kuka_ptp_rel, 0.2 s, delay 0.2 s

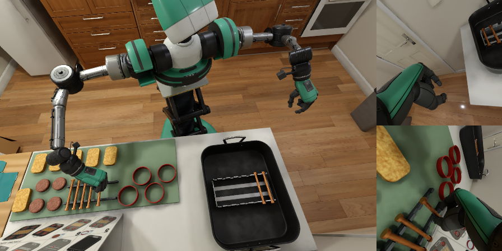R joints 85 100 -86 92 119 -57 -103, 438 -545 62, 40 -31 -87, 27 94 -21, 0, tips 15 37 124, 16 58 125, 7 44 65, -10 41 58, -21 41 52. L joints 47 82 -20 122 69 -84 44, 466 350 203, 0 0 -100, -98 -18 0, 10, tips 15 -29 124, 15 -64 125, 7 -44 74, -10 -40 66, -21 -39 59. Torso joints 243. Base. Camera 731 -235 846, -48 17 -86, 37 93 -2

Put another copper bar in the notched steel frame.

R: PTP_REL {A1 -0.57, A2 -3.03, A3 1.85, A4 3.91, A5 -3.71, A6 1.81, A7 8.24}
L: PTP_REL {A1 0.03, A2 -0.02, A3 0.01, A4 0.05, A5 -0.01, A6 -0.05, A7 0.03}
L: GRIP(10.4)
